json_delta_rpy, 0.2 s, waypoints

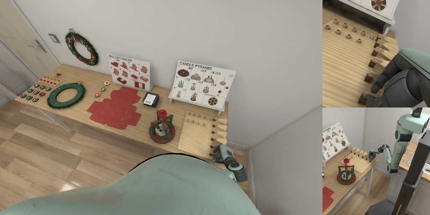R 461 -247 56, 8 20 -98, 98 -17 5, 1, tips 20 41 149, 22 70 150, 8 52 90, -13 49 79. Base. Camera 100 22 936, 57 18 -80, 30 -95 0

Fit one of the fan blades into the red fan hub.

{"arm": {"position": {"x": 0.0, "y": -0.1, "z": -3.1}, "rotation": {"roll": -0.1, "pitch": 0.2, "yaw": 0.3}, "grip": 0.00, "thumb": {"thumb_x": 0.1, "thumb_y": 6.4, "thumb_z": 0.0}, "index": {"index_x": 1.2, "index_y": -7.2, "index_z": 0.0}, "middle": {"middle_x": 0.0, "middle_y": -0.1, "middle_z": 0.0}, "ring": {"ring_x": 0.0, "ring_y": 0.1, "ring_z": -0.7}}, "base": {"forward": 0.9, "left": 0.0, "turn_left": 0.0}}
